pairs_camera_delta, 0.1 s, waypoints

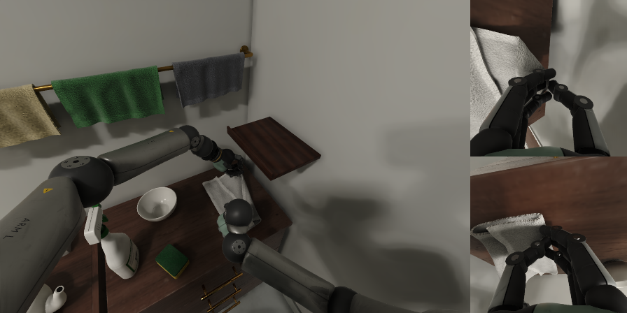R -23 260 713, -14 46 87, -90 30 -31, 0, tips 0 -5 144, 23 -5 144, 0 8 149, -23 -3 144. L 15 50 828, 55 36 75, 68 -72 -16, 0, tips 0 7 145, 23 2 144, 0 -10 148, -23 0 144. Base. Head -8 42. Camera 706, 0 -74 -67

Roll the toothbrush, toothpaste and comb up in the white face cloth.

R: position x=+1 y=+0 z=+0 grip=+1 thumb thumb_x=+0 thumb_y=+9 thumb_z=-5 index index_x=+0 index_y=+1 index_z=+0 middle middle_x=+0 middle_y=-13 middle_z=-5 ring ring_x=+0 ring_y=+1 ring_z=+0 | L: position x=-1 y=-2 z=-1 rotation rx=-0.3 ry=-0.3 rz=-0.1 thumb thumb_x=+0 thumb_y=-10 thumb_z=-5 index index_x=+0 index_y=+0 index_z=+0 middle middle_x=+0 middle_y=+10 middle_z=-4 ring ring_x=+0 ring_y=-1 ring_z=+0 | base forward=+0 left=+0 turn_left=+0.0
